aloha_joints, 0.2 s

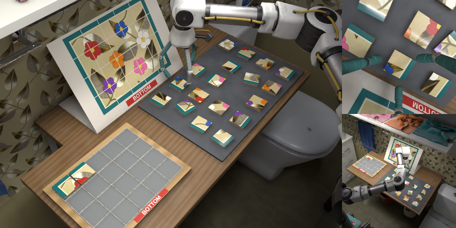R joints 113 53 -98 85 98 -94 -52, 667 -389 50, 0 0 -100, 11 99 0, 69, tips 0 -41 199, 36 21 199, -36 20 200. Torso joints 246. Base. Camera 204 388 859, 36 -56 -74, -84 -55 1
[1.966, 0.923, -1.719, 1.491, 1.716, -1.640, -0.899, 0.40, 0.000, -0.041, 0.199, 0.036, 0.021, 0.199, -0.036, 0.020, 0.200, 0.246, 0.000, 0.000, 0.000]

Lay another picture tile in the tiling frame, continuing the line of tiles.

[1.949, 0.915, -1.723, 1.494, 1.702, -1.621, -0.890, 0.40, 0.000, -0.041, 0.199, 0.036, 0.021, 0.200, -0.036, 0.020, 0.200, 0.246, 0.000, 0.000, 0.000]
